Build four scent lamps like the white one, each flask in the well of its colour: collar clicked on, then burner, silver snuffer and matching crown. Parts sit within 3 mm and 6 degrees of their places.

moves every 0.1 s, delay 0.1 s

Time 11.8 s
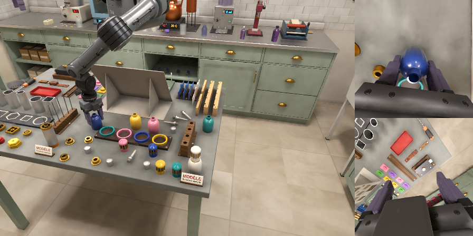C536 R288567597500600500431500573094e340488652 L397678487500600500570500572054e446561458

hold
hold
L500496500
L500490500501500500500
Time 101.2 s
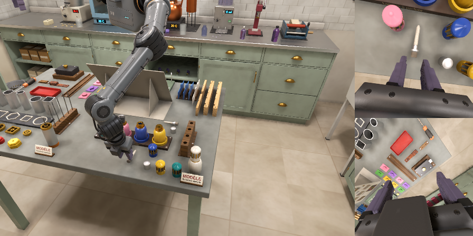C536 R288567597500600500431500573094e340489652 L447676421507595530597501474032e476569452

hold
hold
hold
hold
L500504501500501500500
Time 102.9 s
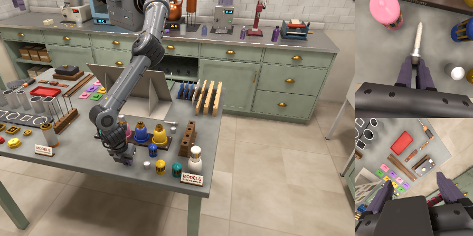C536 R288567597500600500431500573094e340489652 L447686424507596529597500475015e474575454

L500500501501500500495
hold
hold
L500497500
L499492500
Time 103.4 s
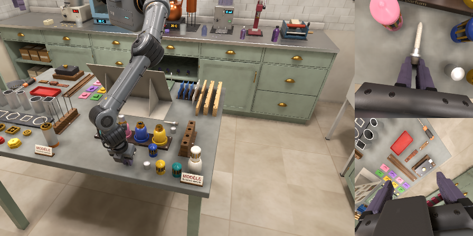C536 R288567597500600500431500573094e340489652 L447686424507595530597500475015e473575454

L500485499499501500500
L500479500500502501500
L500470503501506507500e528476494
L500463507502511513500
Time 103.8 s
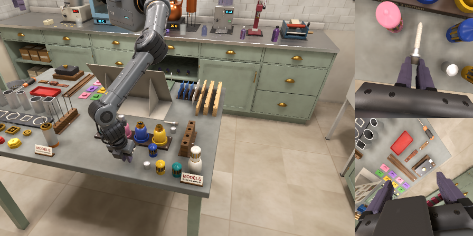C536 R288567597500600500431500573094e340489652 L447680424507595529596501473015e478571453

L502455511501515519500
L501450515501519525500
L503450519499522527500
L503454522497522528500
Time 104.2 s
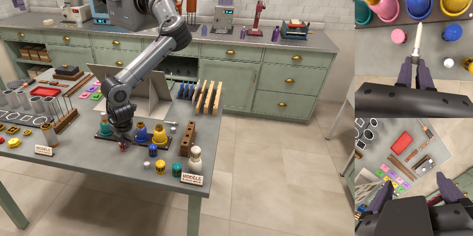C536 R288567597500600500431500573094e340489652 L448660428487594530584527452015e502558454

L505461527495521528500
L507468530492520528500
L509476532490519528500
L510483533489518528500e545494539
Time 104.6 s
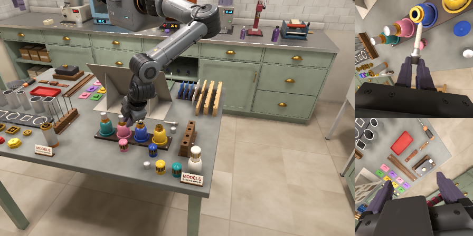C536 R288567597500600500431500573094e340489652 L450642440459586531547549426015e528552466

L509489532486517528500
L507494529484516528500
L507497524483514527500
L506497519482512527500
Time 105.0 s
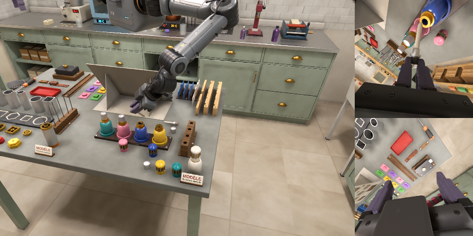C536 R288567597500600500431500573094e340489652 L454637454434569529504542409015e546549483

L505498515481510525500e513501519
L503500511481508523500e508504512
L502505508485506517500e503505502
L502509505491503510500
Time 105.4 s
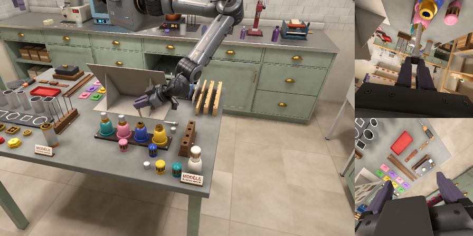C536 R288567597500600500431500573094e340489652 L456636461415547524478510403015e552549491

L500506502496501504500
L500503500
hold
L501501500500500500500
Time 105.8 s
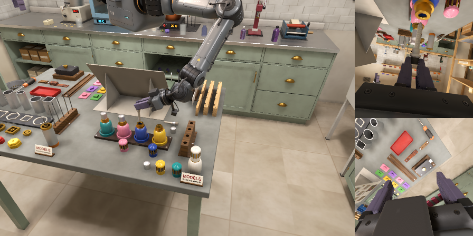C536 R288567597500600500431500573094e340489652 L456638462412541523475500403015e551550491

L500500500
L500500500
L500504499
L500510499
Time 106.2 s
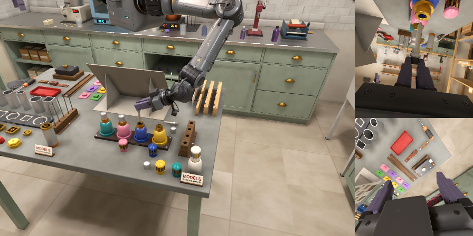C536 R288567597500600500431500573094e340489652 L456639462412541523475500403015e551550491

L500518500e489503483
L500527500499500500500e482503475
L500530500e478506472
L500528500e476508473
